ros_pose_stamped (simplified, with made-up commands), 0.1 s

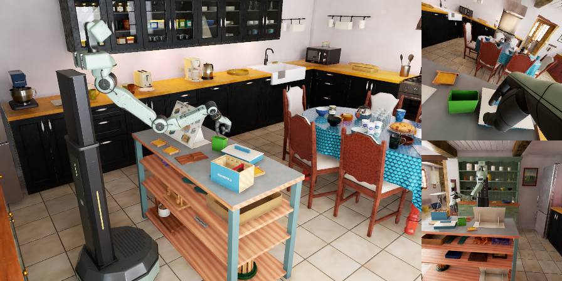R 733 -302 185, 4 25 -97, 98 -21 -2, 8, tips 20 37 149, 21 76 150, 8 52 89, -13 48 79. Base. Camera -694 -1856 1007, 60 70 -39, 76 -65 -1
pose: {position: {x: 0.7330, y: -0.3022, z: 0.1852}, orientation: {x: -0.774, y: -0.620, z: -0.094, w: 0.088}}
gripper: {position: 0.0084}
thumb: {thumb_x: 0.0200, thumb_y: 0.0365, thumb_z: 0.1486}
index: {index_x: 0.0212, index_y: 0.0760, index_z: 0.1499}
middle: {middle_x: 0.0083, middle_y: 0.0522, middle_z: 0.0893}
ring: {ring_x: -0.0134, ring_y: 0.0484, ring_z: 0.0795}
base: {forward: 0.0000, left: 0.0000, turn_left: 0.000}

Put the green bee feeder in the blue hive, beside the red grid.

pose: {position: {x: 0.7574, y: -0.2584, z: 0.1720}, orientation: {x: -0.713, y: -0.688, z: -0.090, w: 0.095}}
gripper: {position: 0.0090}
thumb: {thumb_x: 0.0205, thumb_y: 0.0364, thumb_z: 0.1486}
index: {index_x: 0.0213, index_y: 0.0763, index_z: 0.1500}
middle: {middle_x: 0.0083, middle_y: 0.0524, middle_z: 0.0889}
ring: {ring_x: -0.0134, ring_y: 0.0487, ring_z: 0.0788}
